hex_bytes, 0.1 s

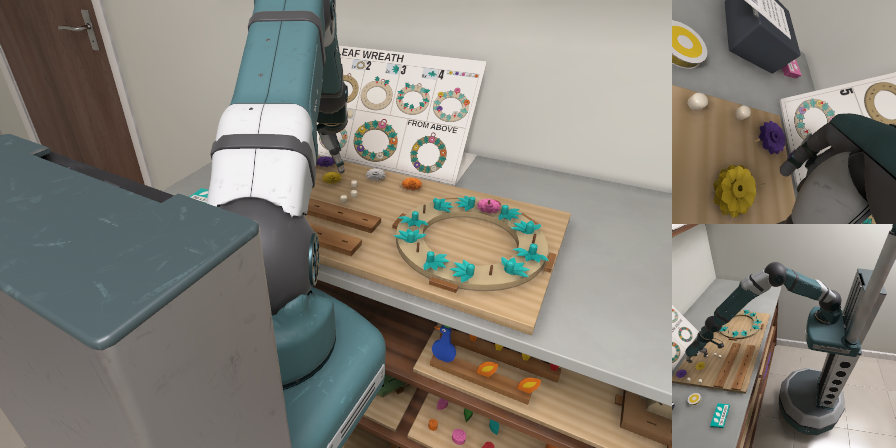R -15 521 1052, 24 97 5, -22 1 98, 36, tips 15 11 125, 15 82 125, 6 44 74. Base. Camera 595, -2 56 83, 100 3 0

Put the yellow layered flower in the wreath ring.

8138028338008008009F5800800800800800800800800800800800800
